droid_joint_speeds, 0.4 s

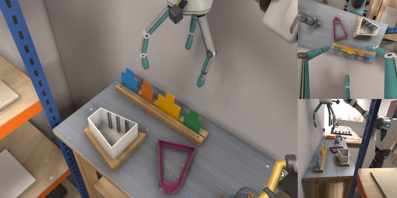R joints 128 25 -99 96 120 -93 -2, 571 -38 1106, 0 0 -100, 32 95 0, 132, tips 0 -72 200, 63 37 200, -63 37 200. Torso joints 285. Camera 154 -228 1503, 55 35 -76, 58 -82 4

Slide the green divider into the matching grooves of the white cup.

[0.00, 0.10, -0.25, 0.14, -0.06, 0.24, 0.99, 0.44, 0.000, 0.038, 0.000, -0.033, -0.019, 0.000, 0.033, -0.019, 0.000, -0.001]
